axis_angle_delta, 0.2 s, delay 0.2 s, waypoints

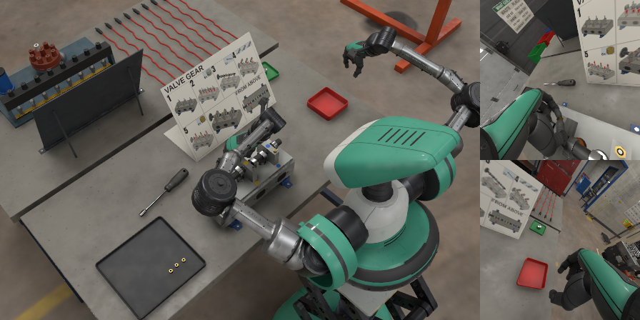R 472 -400 252, -1 0 -100, 97 -26 -1, 22, tips 15 21 124, 16 72 125, 6 44 74, -10 40 66, -21 39 60. L 492 96 153, 0 -1 -100, -61 -79 1, 0, tips 17 -36 106, 19 -55 108, 6 -45 63, -11 -43 56, -22 -42 51. Base. Camera -256 697 1404, 47 -38 -80, -65 -76 -2

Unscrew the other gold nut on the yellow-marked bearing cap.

right position: -0.1 -0.1 0.0; rotation: 0.20 0.16 0.97 0.6; thumb: 0.0 0.0 0.0; index: 0.0 0.0 0.0; middle: 0.0 0.0 0.0; ring: 0.0 0.0 0.0; little: 0.0 0.0 0.0
left position: -0.1 -0.3 0.1; rotation: 0.01 0.00 1.00 50.1; gripper: 0.0; thumb: 0.0 0.1 0.0; index: 0.0 -0.1 0.0; middle: 0.0 0.0 0.0; ring: 0.0 0.0 0.0; little: 0.1 0.1 0.1
base: 0.0 0.1 0.0
